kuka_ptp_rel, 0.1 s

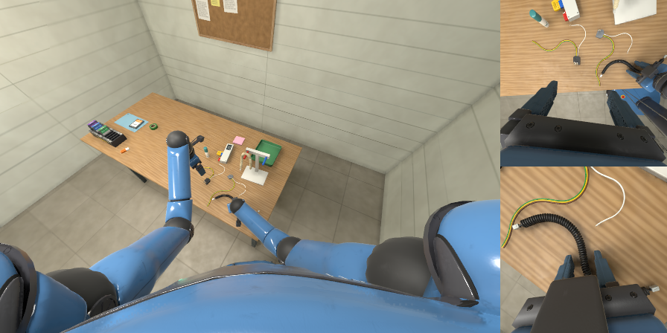R joints -37 12 58 -13 -49 31, 486 46 801, 40 9 -91, 23 -97 0, 40. L joints 1 23 95 1 -108 130, 594 218 1078, 18 -2 -98, -76 -64 -13, 94. Torso joints 831. Camera 102 -6 1746, 57 -5 -82, -9 -100 0

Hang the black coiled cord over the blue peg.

R: GRIP(0.4)
